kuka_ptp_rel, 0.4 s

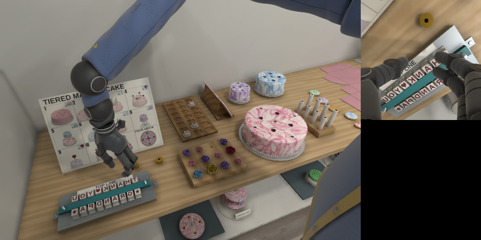R joints 98 16 -123 99 -59 4 -19, 732 -11 936, 0 0 -100, -98 -18 0, 44, tips 0 -34 176, 15 33 178, -15 33 178. Torso joints 849. Camera 244 271 1563, 46 -62 -64, -82 -57 -3

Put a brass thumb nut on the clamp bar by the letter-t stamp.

PTP_REL {A1 0.78, A2 4.69, A3 -3.00, A4 1.67, A5 2.44, A6 -0.74, A7 -26.18}
GRIP(43.9)
